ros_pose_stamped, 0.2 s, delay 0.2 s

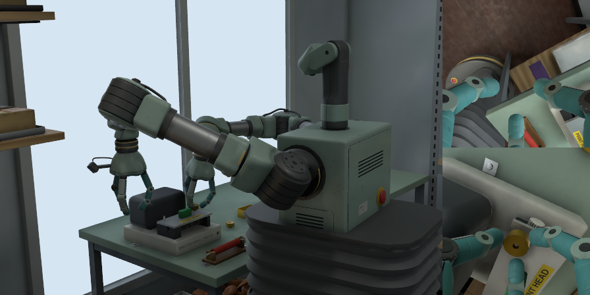R 558 -120 110, 20 5 -98, -95 25 -18, 32, tips 0 -24 146, 21 12 146, -21 12 146. L 506 213 197, 0 0 -100, 99 -10 0, 42, tips 0 29 147, 25 -14 147, -25 -14 147. Base. Camera -575 1279 658, 58 -79 -20, -81 -59 -3
right_pose: {position: {x: 0.5583, y: -0.1199, z: 0.1101}, orientation: {x: -0.611, y: 0.785, z: -0.043, w: 0.096}}
right_gripper: {position: 0.0316}
right_thumb: {thumb_x: 0.0000, thumb_y: -0.0238, thumb_z: 0.1463}
right_index: {index_x: 0.0206, index_y: 0.0118, index_z: 0.1463}
right_middle: {middle_x: -0.0207, middle_y: 0.0120, middle_z: 0.1461}
left_pose: {position: {x: 0.5058, y: 0.2127, z: 0.1966}, orientation: {x: 0.742, y: 0.670, z: -0.001, w: 0.002}}
left_gripper: {position: 0.0415}
left_thumb: {thumb_x: 0.0000, thumb_y: 0.0289, thumb_z: 0.1467}
left_index: {index_x: 0.0248, index_y: -0.0142, index_z: 0.1469}
left_middle: {middle_x: -0.0249, middle_y: -0.0145, middle_z: 0.1468}
base: {forward: 0.0000, left: 0.0000, turn_left: 0.000}

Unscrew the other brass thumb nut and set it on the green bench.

right_pose: {position: {x: 0.5586, y: -0.1192, z: 0.1036}, orientation: {x: -0.100, y: 0.989, z: 0.014, w: 0.104}}
right_gripper: {position: 0.0320}
right_thumb: {thumb_x: 0.0000, thumb_y: -0.0235, thumb_z: 0.1465}
right_index: {index_x: 0.0208, index_y: 0.0118, index_z: 0.1463}
right_middle: {middle_x: -0.0204, middle_y: 0.0120, middle_z: 0.1460}
left_pose: {position: {x: 0.5056, y: 0.2127, z: 0.1966}, orientation: {x: 0.742, y: 0.670, z: -0.001, w: 0.002}}
left_gripper: {position: 0.0420}
left_thumb: {thumb_x: 0.0000, thumb_y: 0.0286, thumb_z: 0.1467}
left_index: {index_x: 0.0252, index_y: -0.0143, index_z: 0.1470}
left_middle: {middle_x: -0.0250, middle_y: -0.0141, middle_z: 0.1470}
base: {forward: 0.0000, left: -0.0001, turn_left: 0.000}
